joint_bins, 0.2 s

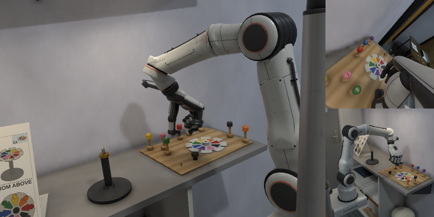R joints -7 6 101 -58 98 71, 539 -33 90, -9 15 -99, 1 -99 -15, 24, tips 23 35 155, 23 99 157, 9 62 106, -14 57 93, -30 56 84. Torso joints 375. Base. Camera -257 548 469, 82 -51 -26, -55 -83 -10

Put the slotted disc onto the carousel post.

141 132 132 121 119 145 45 128 128 128 128 128 128 128 128 128 128 128 128 128 128 128 128 128 128 128
